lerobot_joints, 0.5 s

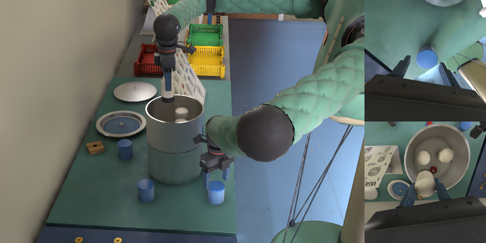R joints 82 28 -82 109 -96 96 -110, 694 21 334, 0 0 -100, -17 99 0, 46. L joints 92 53 -130 130 63 -61 -147, 513 236 81, 0 0 -100, -77 -64 0, 72. Torso joints 732. Base. Camera 550 1469 1058, 5 -85 -52, -100 -6 0
{"right_j1.pos": 82.1, "right_j2.pos": 28.0, "right_j3.pos": -82.2, "right_j4.pos": 108.9, "right_j5.pos": -95.7, "right_j6.pos": 96.2, "right_j7.pos": -109.6, "right_grip.pos": 42, "left_j1.pos": 92.3, "left_j2.pos": 52.9, "left_j3.pos": -129.8, "left_j4.pos": 130.0, "left_j5.pos": 63.5, "left_j6.pos": -60.6, "left_j7.pos": -146.7, "left_grip.pos": 66, "t1.pos": 732.2, "forward.pos": 0.0, "left.pos": 0.0, "turn_left.pos": 0.0}

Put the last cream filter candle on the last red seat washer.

{"right_j1.pos": 80.7, "right_j2.pos": 22.1, "right_j3.pos": -86.3, "right_j4.pos": 101.4, "right_j5.pos": -99.2, "right_j6.pos": 91.6, "right_j7.pos": -152.0, "right_grip.pos": 33, "left_j1.pos": 92.3, "left_j2.pos": 52.8, "left_j3.pos": -129.8, "left_j4.pos": 130.0, "left_j5.pos": 63.4, "left_j6.pos": -60.7, "left_j7.pos": -146.6, "left_grip.pos": 66, "t1.pos": 732.3, "forward.pos": -0.1, "left.pos": 0.0, "turn_left.pos": 0.0}
